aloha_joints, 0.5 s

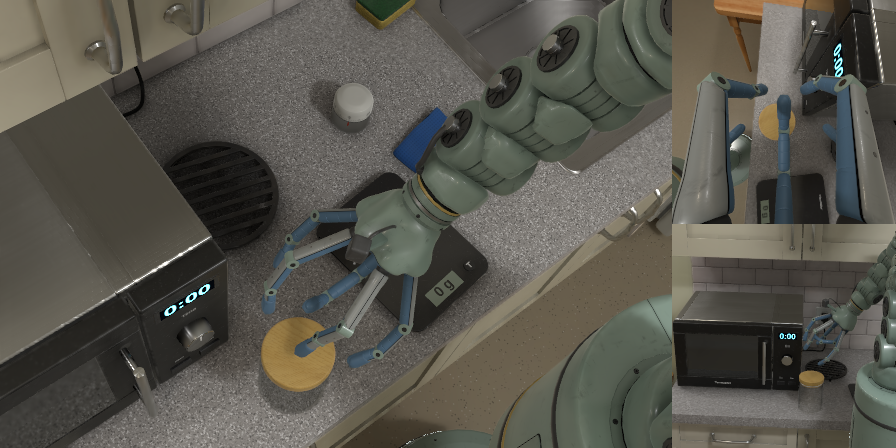R joints 69 8 12 34 -140 -8 -174, 343 -262 244, 59 11 -80, -40 -81 -42, 94, tips 0 -48 191, 46 -15 192, 42 58 192, 23 -31 147, -69 -22 192. Torso joints 345. Camera 514 20 1114, -25 -39 -89, -93 34 11
[1.206, 0.134, 0.214, 0.595, -2.447, -0.137, -3.032, 0.51, 0.000, -0.048, 0.191, 0.046, -0.015, 0.192, 0.042, 0.058, 0.192, 0.023, -0.031, 0.147, -0.069, -0.022, 0.192, 0.345]

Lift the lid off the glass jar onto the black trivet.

[1.176, 0.230, 0.262, 0.532, -2.632, -0.200, -3.031, 0.52, 0.000, -0.048, 0.191, 0.047, -0.015, 0.192, 0.043, 0.059, 0.192, 0.024, -0.033, 0.133, -0.069, -0.022, 0.192, 0.345]
